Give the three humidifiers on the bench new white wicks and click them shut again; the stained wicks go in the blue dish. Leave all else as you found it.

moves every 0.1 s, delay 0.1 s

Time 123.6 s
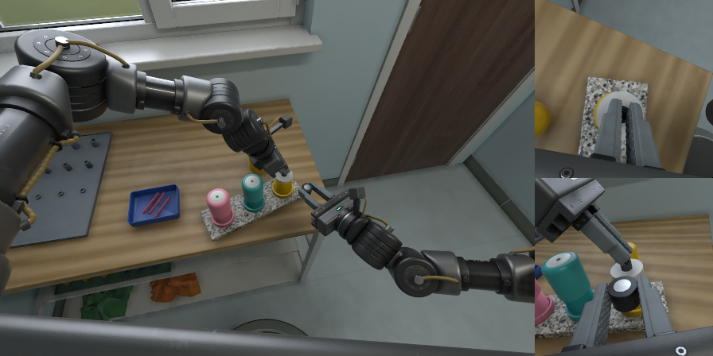C554 R523633345444523579581500558027e623604280 L511638363547586519538500408007e425550337

hold
hold
hold
hold
R498499502 L499497499
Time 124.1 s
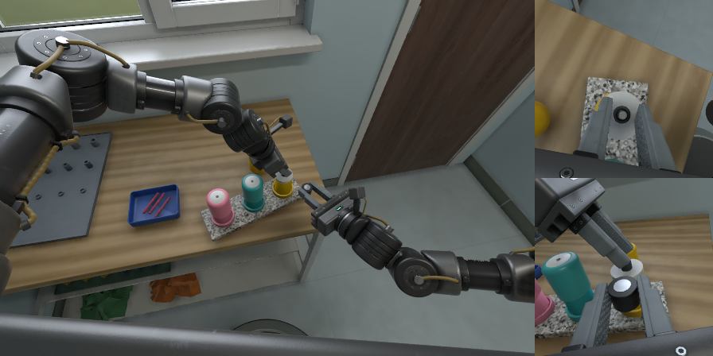C554 R523633345444523579581500558027e623604280 L511638363547586519538500408024e425550337

R495498507 L496493498
R489497515 L490487501500500500507
R482495525e485495524 L482483508
R477492532 L476489518500499500524
R475492535 L472504529500498500500
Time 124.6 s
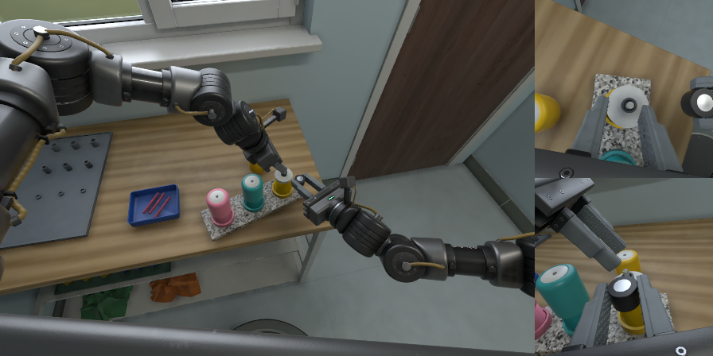C554 R517632352443523579581500558027e619603285 L506633365547586519539500408038e420546337

R480493530 L471518535500497500519e489511498
R487495521 L472525536e492515497
R493497511 L475526534500498499514e496518498
L478523530501498499500e498517498
L482518523501498500504e500512498
